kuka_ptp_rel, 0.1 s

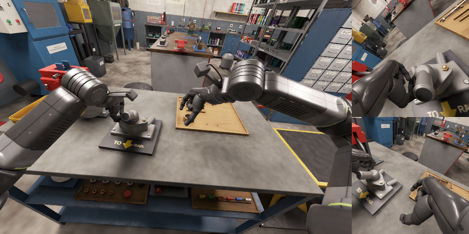R joints 132 74 -98 125 81 -68 78, 490 -246 161, 11 40 -91, 97 -25 0, 47, tips 15 4 124, 15 89 124, 6 43 75, -10 40 66, -21 39 60. L joints 87 8 -55 81 42 -85 34, 636 -38 90, 6 -2 -100, -92 39 -6, 1, tips 18 -34 106, 19 -57 104, 6 -43 71, -10 -40 63, -21 -39 57. Torso joints 150. Base. Head -26 28. Camera 186 -42 437, 68 -38 -62, -42 -90 9

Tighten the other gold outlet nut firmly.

R: GRIP(47.2)
L: PTP_REL {A1 -0.11, A2 0.58, A3 0.51, A4 -0.52, A5 1.76, A6 1.09, A7 -3.32}
L: GRIP(7.0)
L: SET_middle({middle_x 0.0, middle_y 0.0, middle_z -1.6})
L: SET_ring({ring_x 0.0, ring_y 0.1, ring_z -1.5})
